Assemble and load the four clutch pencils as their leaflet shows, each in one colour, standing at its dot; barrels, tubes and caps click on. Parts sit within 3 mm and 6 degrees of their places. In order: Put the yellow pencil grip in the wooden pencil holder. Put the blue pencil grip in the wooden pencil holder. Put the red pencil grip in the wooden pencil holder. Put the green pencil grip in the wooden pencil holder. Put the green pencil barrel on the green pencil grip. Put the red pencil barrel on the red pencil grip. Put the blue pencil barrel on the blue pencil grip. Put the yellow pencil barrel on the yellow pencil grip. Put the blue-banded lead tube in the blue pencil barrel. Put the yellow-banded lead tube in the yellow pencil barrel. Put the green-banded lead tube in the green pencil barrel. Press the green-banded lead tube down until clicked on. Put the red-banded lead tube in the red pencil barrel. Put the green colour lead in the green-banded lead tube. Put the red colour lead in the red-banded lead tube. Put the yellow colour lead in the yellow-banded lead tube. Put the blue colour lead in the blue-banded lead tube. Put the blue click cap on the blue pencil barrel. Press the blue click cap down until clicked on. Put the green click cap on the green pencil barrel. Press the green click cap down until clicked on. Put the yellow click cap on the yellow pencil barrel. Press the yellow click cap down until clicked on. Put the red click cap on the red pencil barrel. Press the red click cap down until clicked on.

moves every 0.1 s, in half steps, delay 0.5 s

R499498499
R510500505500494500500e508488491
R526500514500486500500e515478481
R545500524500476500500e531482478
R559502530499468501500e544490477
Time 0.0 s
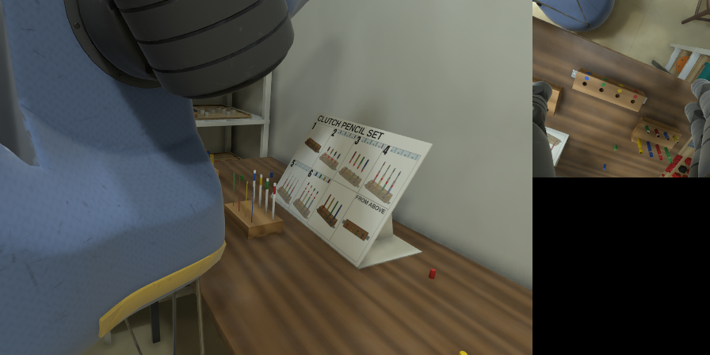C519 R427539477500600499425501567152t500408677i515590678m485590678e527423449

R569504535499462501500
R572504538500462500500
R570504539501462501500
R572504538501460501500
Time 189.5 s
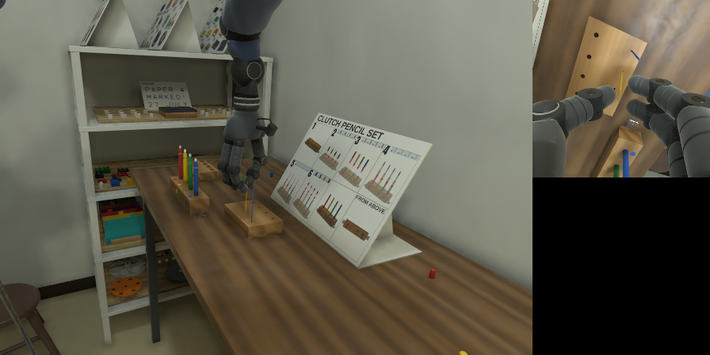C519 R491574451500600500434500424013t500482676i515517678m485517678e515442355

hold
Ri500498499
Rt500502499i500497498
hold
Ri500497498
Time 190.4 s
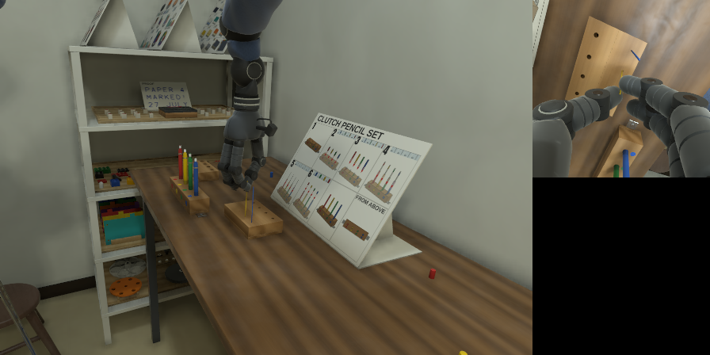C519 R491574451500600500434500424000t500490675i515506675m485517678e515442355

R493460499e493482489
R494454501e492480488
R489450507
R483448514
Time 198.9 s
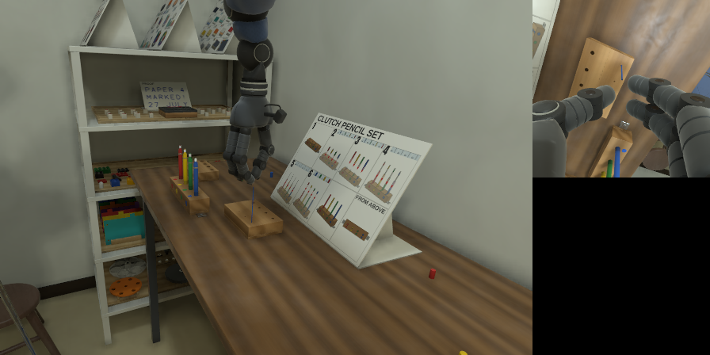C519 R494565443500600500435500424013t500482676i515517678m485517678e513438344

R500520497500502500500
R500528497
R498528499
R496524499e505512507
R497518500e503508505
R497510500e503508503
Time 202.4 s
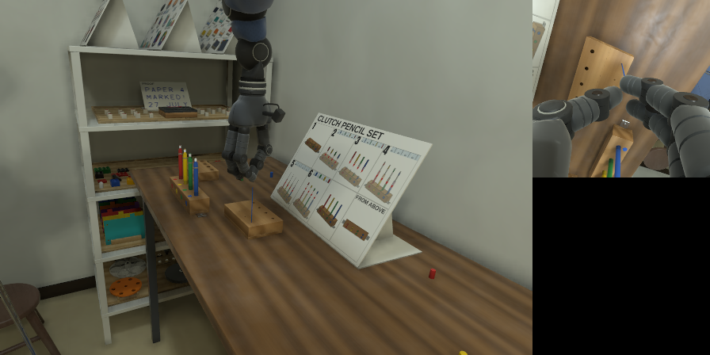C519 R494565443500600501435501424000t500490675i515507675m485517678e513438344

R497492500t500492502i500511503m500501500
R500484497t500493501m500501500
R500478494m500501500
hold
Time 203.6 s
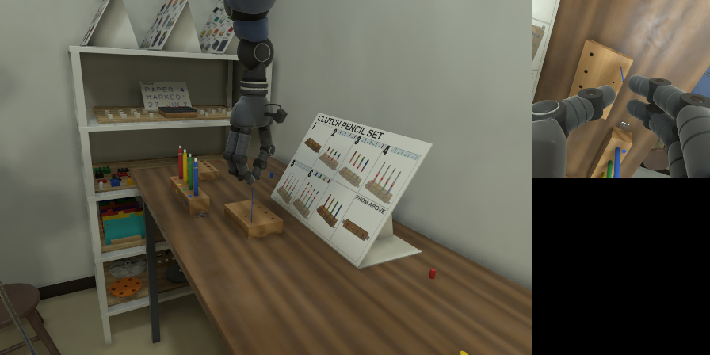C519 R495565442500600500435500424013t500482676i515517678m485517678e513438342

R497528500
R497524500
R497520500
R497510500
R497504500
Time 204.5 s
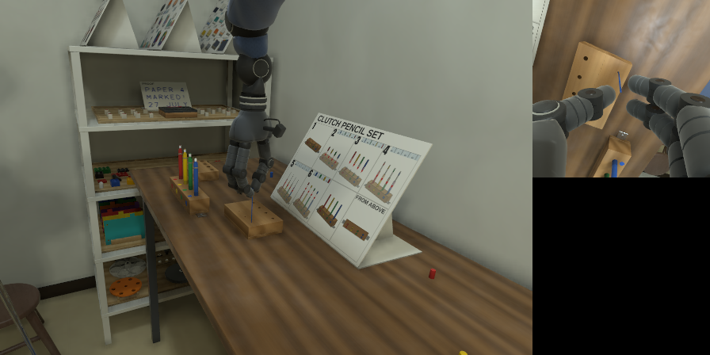C519 R495573441500600499435500424013t500482676i515517678m485517678e515442345

hold
hold
hold
hold
Rt500501500
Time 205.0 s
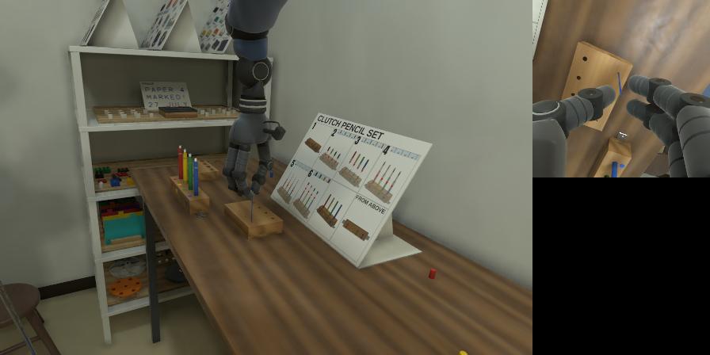C519 R495573441500600500435500424011t500483676i515515678m485517678e515442345

Rt500502500i500499499
Ri500498499
Rt500503500
Ri500498499
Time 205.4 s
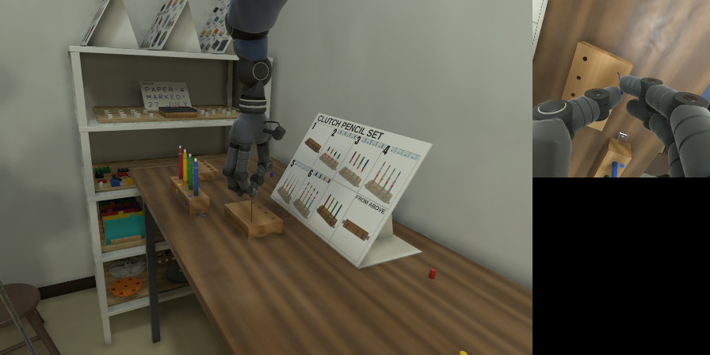C519 R495573441500600500435500424000t500489676i515507676m485517678e515442345

Rt500502499
hold
Rt500501498i500501500
R497498503
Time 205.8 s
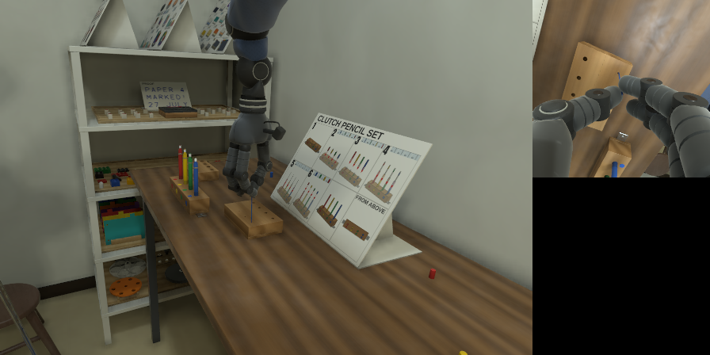C519 R495573441500600500435500424000t500490676i515506675m485517678e515442345

R498498506t500501498i500502501
R499498507t500500499
R499496507i500501502
Rt500499501i500500501
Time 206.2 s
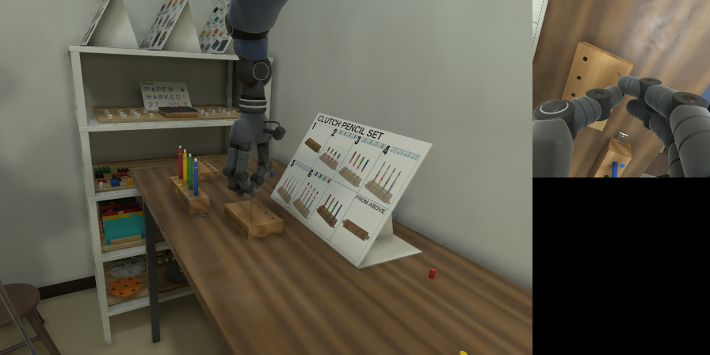C519 R495573441500600500435500424000t500490676i515505675m485517678e515442345

Ri500499500
Ri500499499
Ri500499499
hold
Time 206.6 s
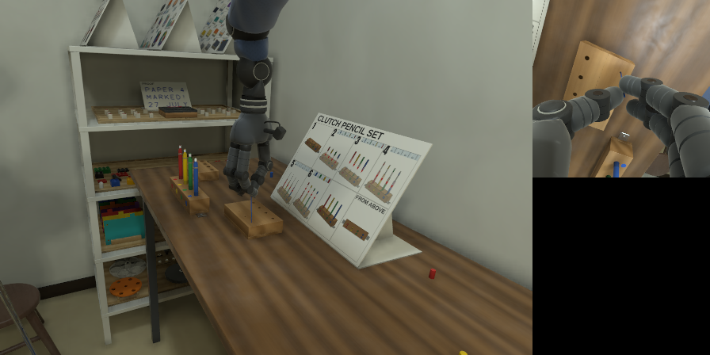C519 R495574442500600500435500424000t500491674i515507676m485517678e515442346

hold
hold
Rt500494501i500509502m500498500
Rt500492501i500511502m500499500
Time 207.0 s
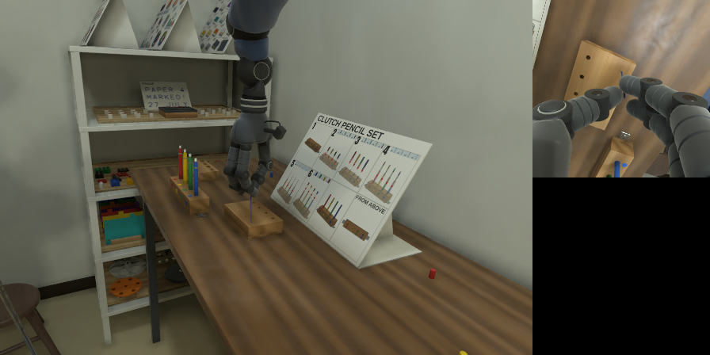C519 R495573442500600500435500424000t500490675i515506676m485517678e515442346

Rt500493501i500509502m500501500
Rm500501500
hold
hold
hold
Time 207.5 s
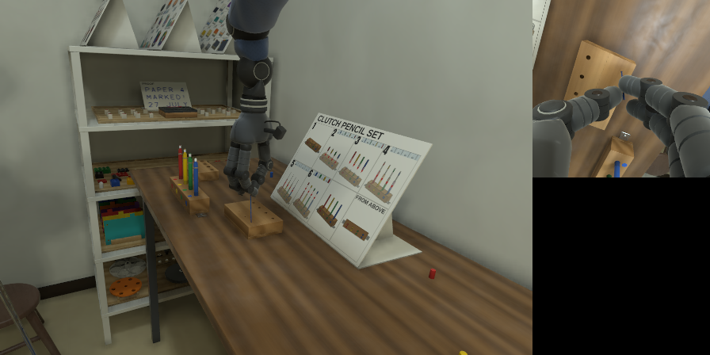C519 R495573442500600500435500424004t500487676i515510676m485516678e515442346

R494498500
R490498502
R487498503
R489498504500502500500
R493498502
hold
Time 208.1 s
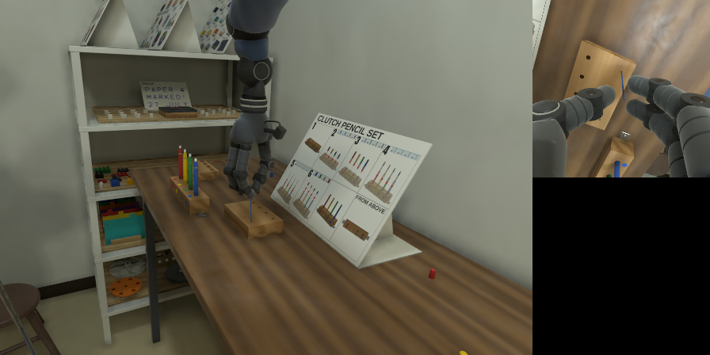C519 R495573442500600500435500424012t500482676i515516678m485517678e515442346

hold
Rt500508499i500492499
hold
hold
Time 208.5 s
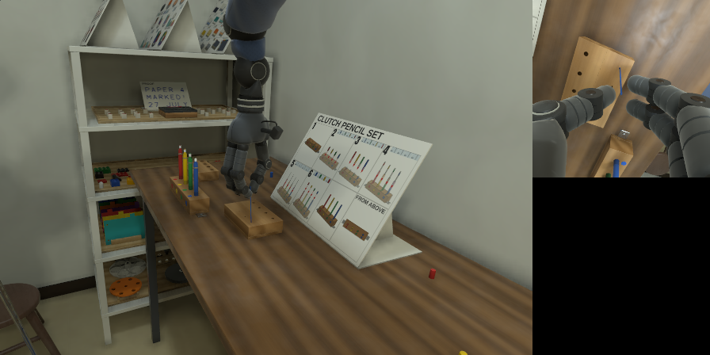C519 R493574443500600500435500424012t500482676i515516678m485517678e515442347

hold
hold
hold
hold
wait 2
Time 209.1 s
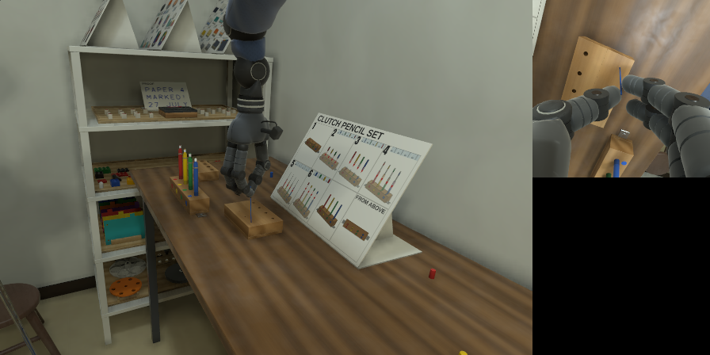C519 R493574443500600500435500424001t500490675i515509677m485517678e515442347

Ri500498498
hold
Ri500498499
Rt500501500i500498500
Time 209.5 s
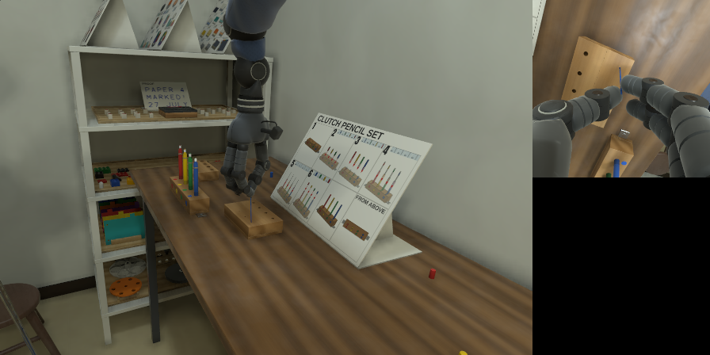C519 R493574443500600500435500424001t500490675i515508677m485517678e515442347

hold
Rt500502500i500497499
Ri500497499
Ri500497498
Ri500497498
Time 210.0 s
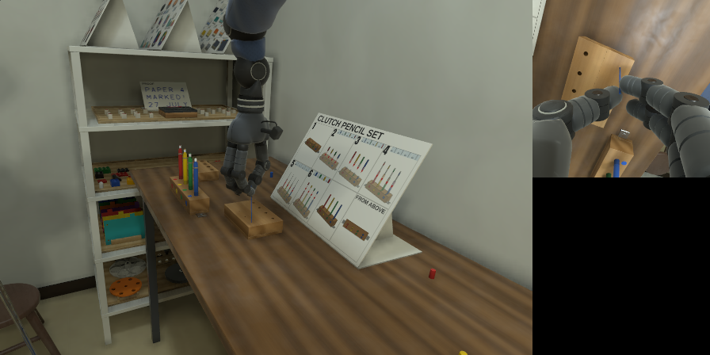C519 R493574443500600500435500424000t500490676i515507676m485517678e515442347

hold
Ri500499499
Rt500499500i500501501
Rt500491501i500512504m500499500
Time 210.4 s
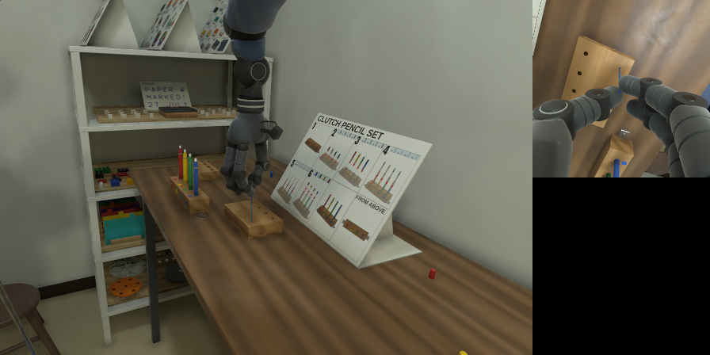C519 R493574443500600500435500424000t500490676i515506676m485517678e515442347

Ri500512504m500499500
Rm500499500
Rt500497500m500501500
Ri500502500m500501500
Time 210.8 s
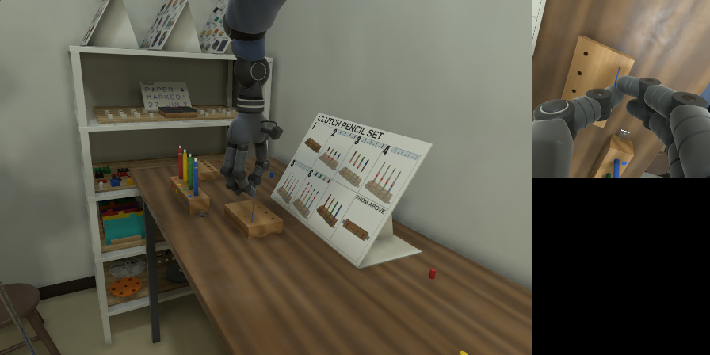C519 R493574443500600500435500424000t500491676i515504674m485517678e515442347

hold
hold
hold
R501496498
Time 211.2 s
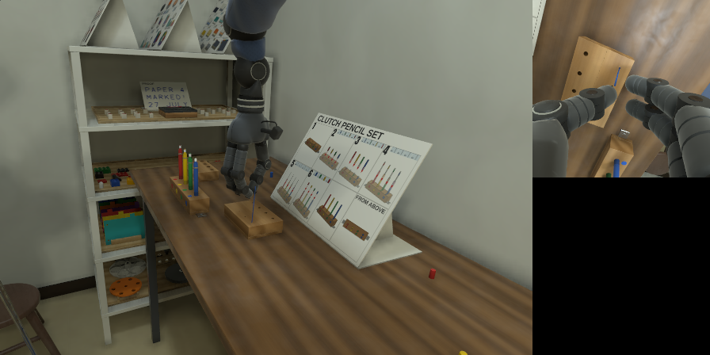C519 R493574443500600500435500424012t500482677i515516678m485516678e515442347

R506496500502498501500
R508496499
R508498499
R506498500
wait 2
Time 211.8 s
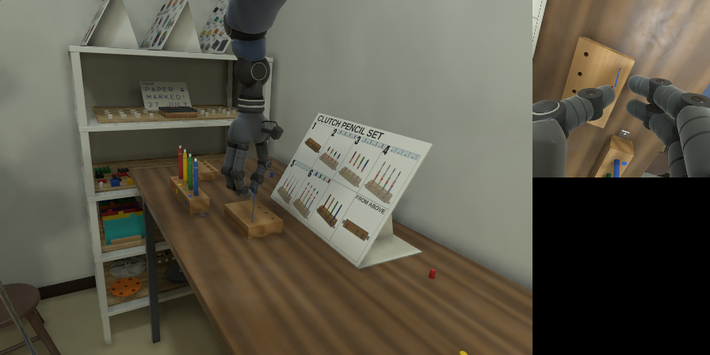C519 R494574443500600500435500424013t500482677i515517678m485517678e515443346

hold
Rt500509499i500489497
hold
Rt500507499
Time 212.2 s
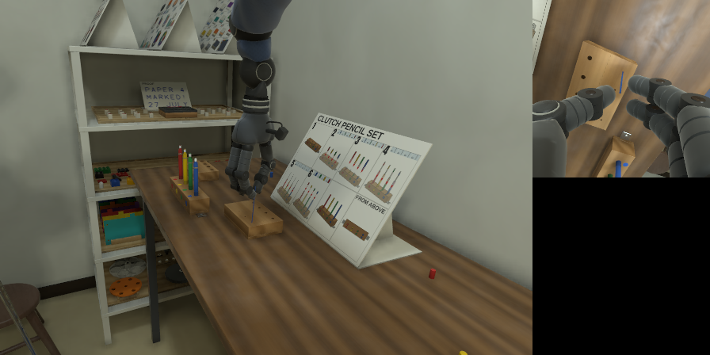C519 R496574443499600500435500424013t500482677i515517678m485517678e515443345

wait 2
Rt500501500i500498500
Ri500497500
Rt500502500i500496499
hold
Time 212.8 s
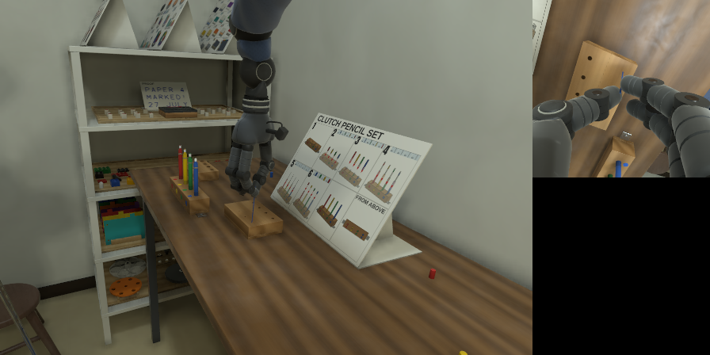C519 R496574443499600500435500424000t500490676i515507675m485517678e515443345

Rt500502499i500497498
Ri500497497
Rt500502498
R497496500
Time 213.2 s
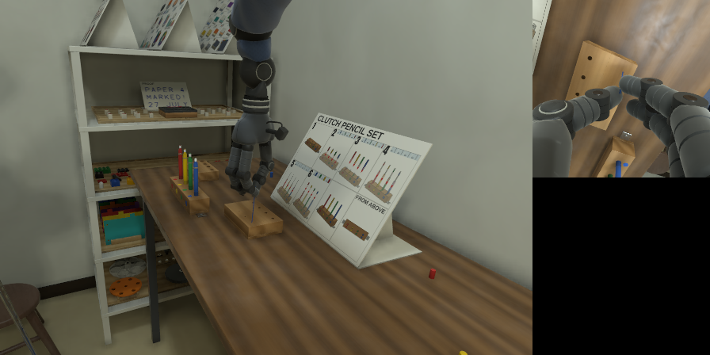C519 R496574443499600500435500424000t500490676i515506676m485517678e515443345

R497486500
R497474500
R497464500
R499458502
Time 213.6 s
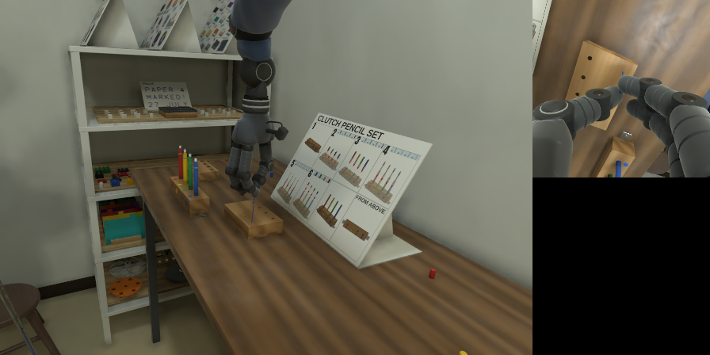C519 R496574443499600500435500424000t500490676i515505675m485517678e515443345

R495450506e490474494
R487446510e487468503
R468448523500500497500
R451450537
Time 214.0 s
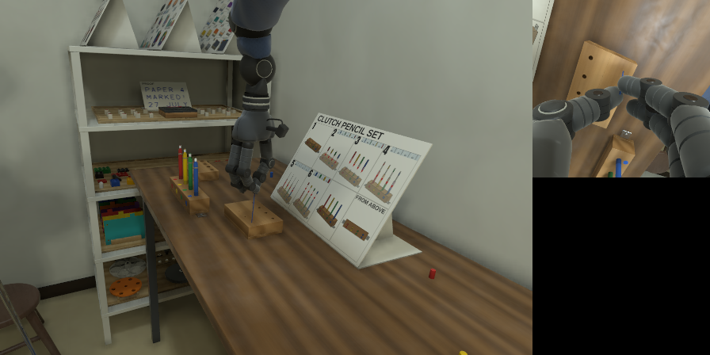C519 R496571443499600500435500424000t500491675i515505674m485517678e515441344

R435448550500500497500
R427442559e479458563
R423438561500500497500
R420436561
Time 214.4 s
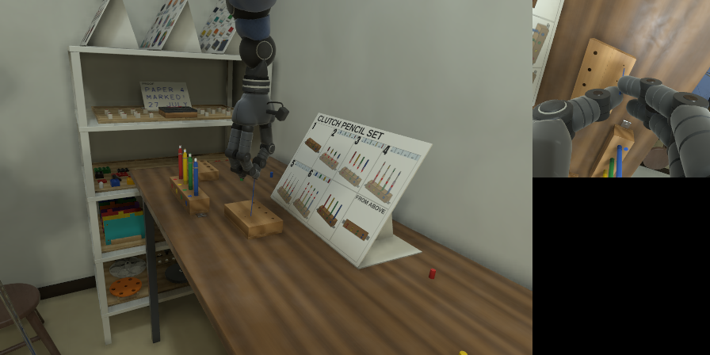C519 R493559445500600501435501424000t500491675i515505674m485517678e512435345

R420438558500500497500
R424438559e466458565
R430444556e466460560
R436450548500500500500e469466550
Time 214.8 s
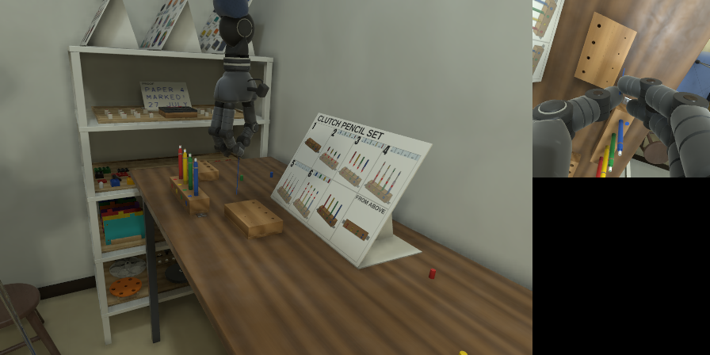C519 R481550454502600501435502424000t500491675i515505674m485517678e507426358

R451460537
R460470529501500498500
R468482523
R473494519
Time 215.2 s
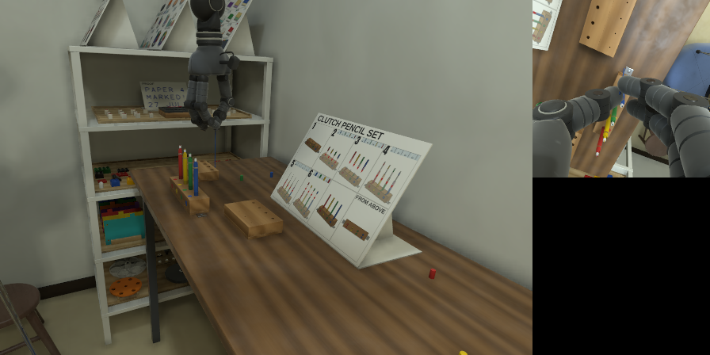C519 R466537467504600500435503424000t500491675i515505674m485517678e500416372

R483500511
R491502505
R497502500
hold
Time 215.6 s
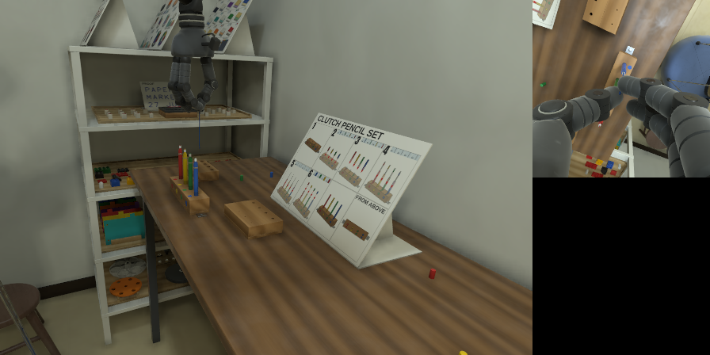C519 R456530474506600501435504424000t500491675i515505674m485517678e495411379

hold
hold
R497510497
R498522496503500500500
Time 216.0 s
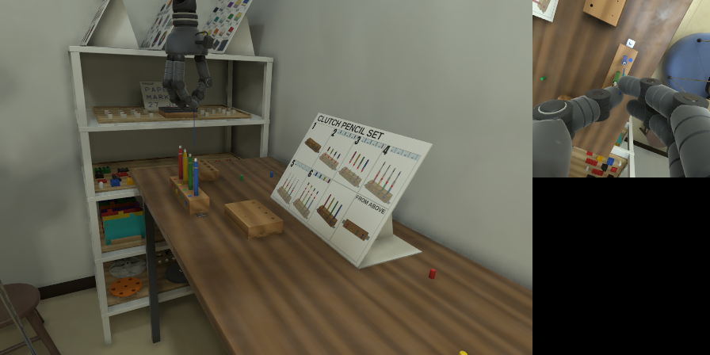C519 R454530476505600501435504424000t500491675i515505674m485517678e495412382

R500526494
R501522496503500500500
R498516499503500500500
R497512500e505508497
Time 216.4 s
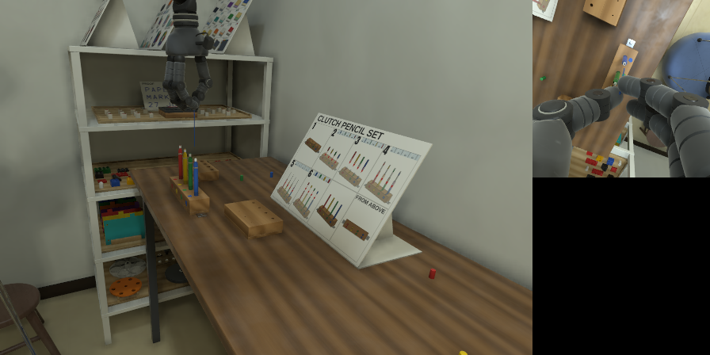C519 R454532476505600501435504424000t500491675i515505674m485517678e495412382

R496508499
R496506499
R497506500
R497506500
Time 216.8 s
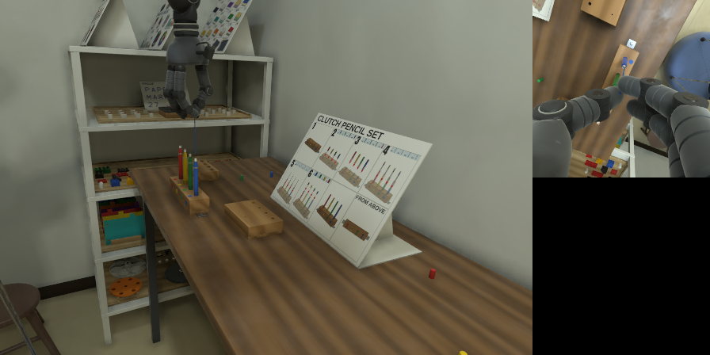C519 R454537475505600503435505424000t500491675i515505674m485517678e498416381

hold
hold
hold
R497506500
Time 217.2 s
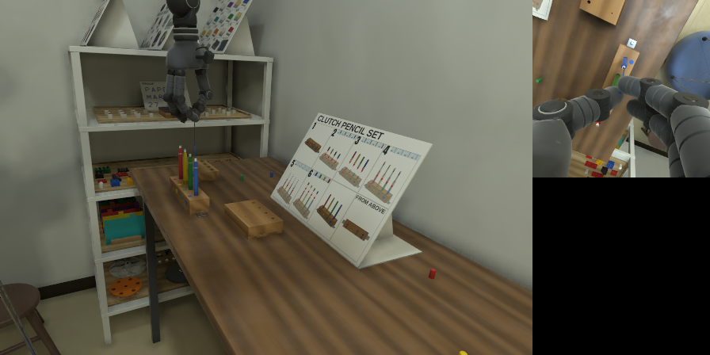C519 R454539475505600503435506424000t500491675i515505674m485517678e498416381

R497516500
R497530500
R499540502
R499554502
R497562500e517538520
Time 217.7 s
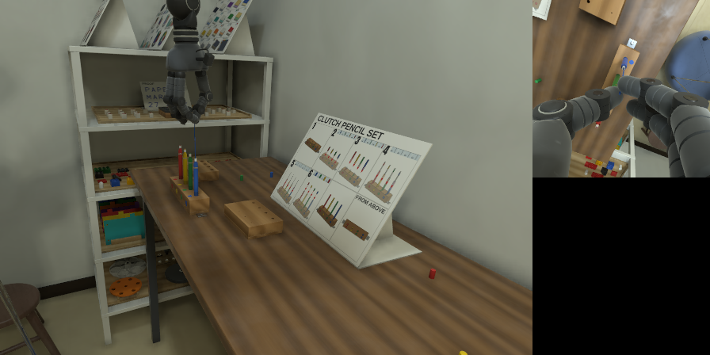C519 R454539475505600503435506424000t500491675i515505674m485517678e498417382

R497560500e515536520
R496554499e513534516
R497542497
R498530499
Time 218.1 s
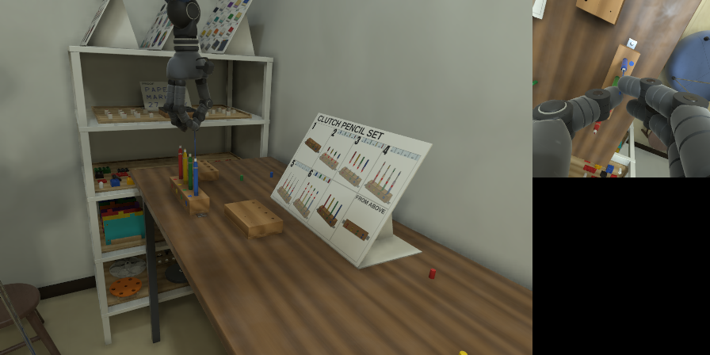C519 R454547475505600503435505424000t500491675i515505674m485517678e501423385

R497514500
hold
hold
hold
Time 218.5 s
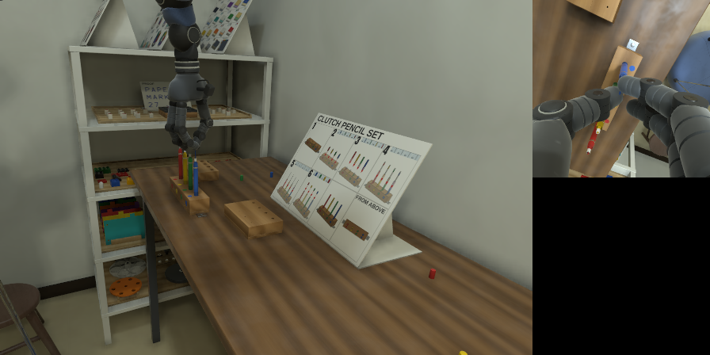C519 R454559475505600503435505424000t500491675i515505674m485517678e503429389

Rt500500501i500500501
Rt500499500i500499500
Rt500499500i500501500m500502500
Rt500497499i500503499m500503500
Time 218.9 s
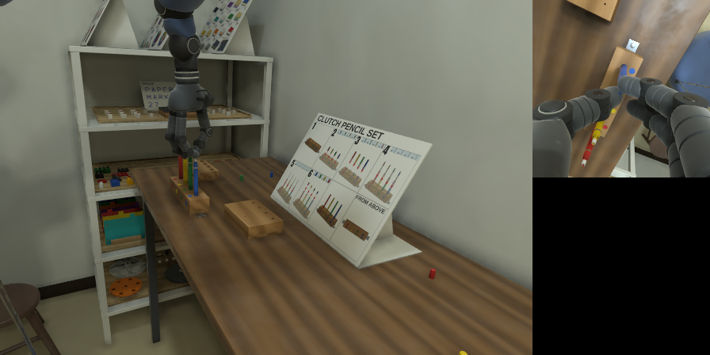C519 R454562475505600503435506424000t500491675i515505674m485517678e503430390

Rt500496500i500504500m500505500
Rt500490500i500509501m500506500
Rt500491501i500511503m500503500
Rt500493501i500510503m500501500
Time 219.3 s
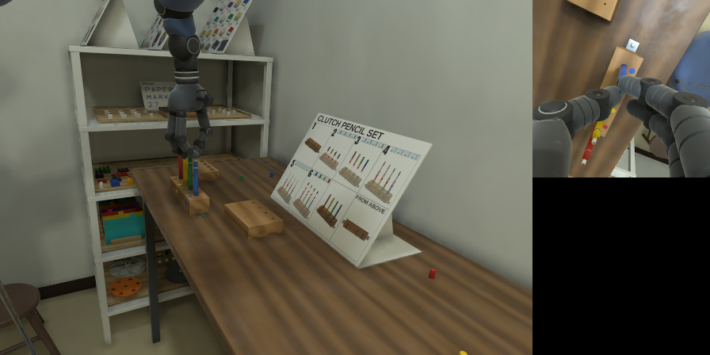C519 R454562475505600503435506424000t500489675i515506675m485518678e503430390

Rt500496501i500507502m500499500
Ri500504501
Rm500499500
hold
